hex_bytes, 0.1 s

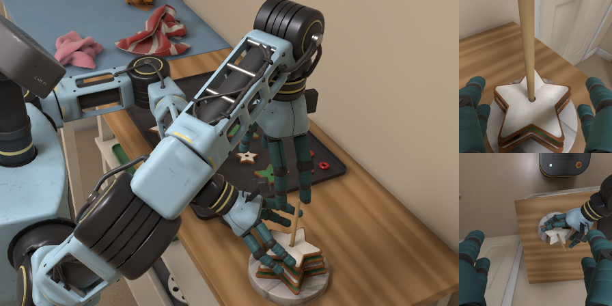R 84 542 671, 0 100 0, -37 0 93, 112, tips 19 -66 131, 19 66 131, -19 66 131, -19 -66 131. L 140 813 793, 83 53 -16, -19 0 -98, 112, tips 19 65 132, 19 -65 132, -19 -65 131, -19 61 132. Base. Camera 912, 2 61 79, 100 -4 0

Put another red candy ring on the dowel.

8008008008008008000008008008008008008008008008008008008008357FB79480080080024E8007B88008008257FF8008327FC8007C6802800800800
